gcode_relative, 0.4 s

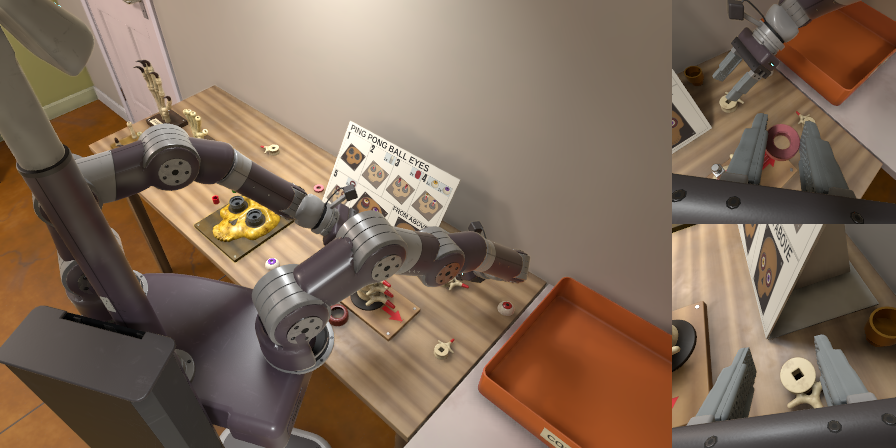R 506 -425 94, 47 61 -64, 79 -62 -2, 57. L 353 -272 272, 15 -80 -58, -98 -18 0, 32. Base. Camera -363 -429 1093, 66 23 -71, 28 -96 -5

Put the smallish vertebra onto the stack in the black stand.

T1 G91 G1 X0.4 Y2.1 Z0.8
T2 G91 G1 X0.5 Y2.4 Z0.5 A0.0 B0.0 C0.0 S27.6
M100 (base) -1.7 -6.5 0.9
